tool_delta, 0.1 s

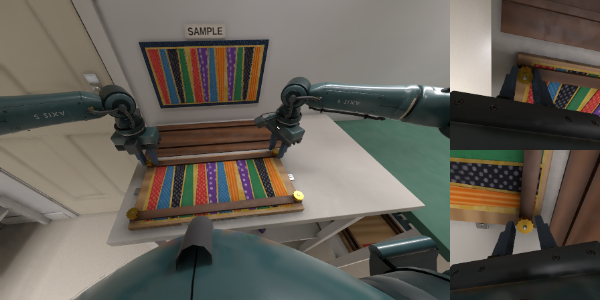R 179 373 370, 0 100 0, -43 0 90, 35. L -247 373 323, 0 100 0, 100 0 6, 25. Base. Head -8 45. Camera 416, 0 71 71, 100 0 0

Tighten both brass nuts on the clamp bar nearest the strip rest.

R500500500500500500505 L500500500500500501515 B500500500
